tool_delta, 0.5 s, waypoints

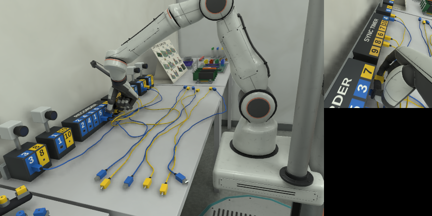R -260 398 1013, -43 90 -4, 41 24 88, 3, tips 24 50 154, 25 85 156, 9 64 89, -14 61 79, -31 59 72. Base. Camera 429, -3 36 93, 100 8 0

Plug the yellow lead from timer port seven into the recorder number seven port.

R475504488493497485504t500497500i500502500m500499507r500499502l500499502 B500500500
